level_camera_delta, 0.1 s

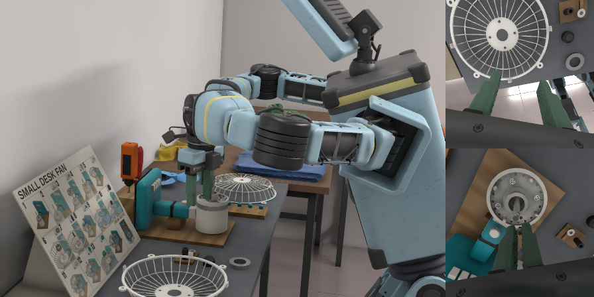R -22 570 1762, 0 100 1, 57 0 -82, 8. L -30 502 1431, 0 100 0, 60 0 80, 48. Base. Camera 734, 1 26 97, 100 -5 0

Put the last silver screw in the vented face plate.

R499511498500502501492 L500500500 B500500500
